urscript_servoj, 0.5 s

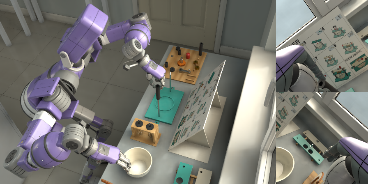R joints 144 99 -76 114 94 -85 11, 405 -432 252, 0 0 -100, 100 9 0, 96, tips 15 -12 123, 21 106 124, 4 106 125, -13 107 122. L joints 137 25 -76 112 69 -94 73, 507 -16 248, 5 0 -100, -98 19 -5, 6, tips 15 -32 124, 16 -63 126, 7 -44 65, -10 -42 57. Torso joints 306. Base. Camera 696 -943 1287, -20 63 -75, 98 20 -8
servoj([2.5109, 1.7316, -1.3227, 1.9972, 1.6448, -1.4919, 0.1948]) # right
rq_move(0) # right
set_thumb([0.015, -0.012, 0.123]) # right
set_index([0.021, 0.106, 0.124]) # right
set_middle([0.004, 0.106, 0.125]) # right
set_ring([-0.013, 0.107, 0.122]) # right
servoj([2.3896, 0.4297, -1.3267, 1.9501, 1.2053, -1.6453, 1.2820]) # left
rq_move(238) # left
set_thumb([0.015, -0.032, 0.124]) # left
set_index([0.016, -0.063, 0.126]) # left
set_middle([0.007, -0.044, 0.065]) # left
set_ring([-0.010, -0.042, 0.057]) # left
set_torso([0.306])
set_base([0.000, 0.000, 0.0000])

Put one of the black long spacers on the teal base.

servoj([2.3654, 0.4357, -1.3407, 1.9705, 1.1793, -1.6347, 1.2961]) # left
rq_move(255) # left
set_thumb([0.015, -0.038, 0.122]) # left
set_index([0.016, -0.057, 0.124]) # left
set_middle([0.006, -0.045, 0.065]) # left
set_ring([-0.010, -0.043, 0.057]) # left
